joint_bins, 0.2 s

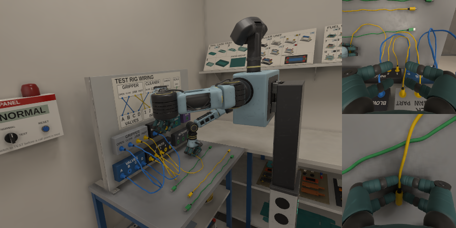R joints 52 20 -86 72 59 -71 -18, 460 -81 -8, -1 1 -100, 28 96 0, 1, tips 19 -8 109, 19 10 109, -19 14 108, -19 -14 108. L joints 87 60 -86 113 89 -92 -37, 440 236 274, 1 0 -100, 0 100 0, 20, tips 19 18 109, 19 -18 109, -19 -18 109, -19 18 110. Torso joints 860. Base. Camera -185 959 602, 60 -76 -23, -79 -60 -8

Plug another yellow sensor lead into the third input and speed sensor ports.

128 128 128 128 128 128 128 0 128 134 121 128 119 118 128 117 119 128 140 119 128 128 128 128 128 128 128 45 128 128 128 128 128 128 128 128 128 128 128 128 128 128 128 128
